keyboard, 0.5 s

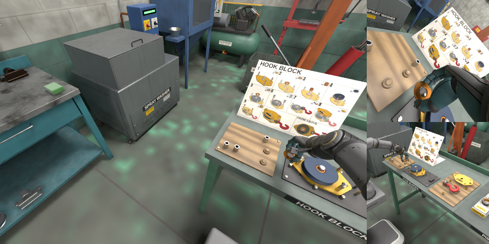R 398 483 328, 0 100 0, 31 0 95, 39, tips 13 12 104, 20 64 106, 5 64 106. Base. Camera 571, 0 69 72, 100 0 0

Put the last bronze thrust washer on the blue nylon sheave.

> d91 f10 s25 e16 x15
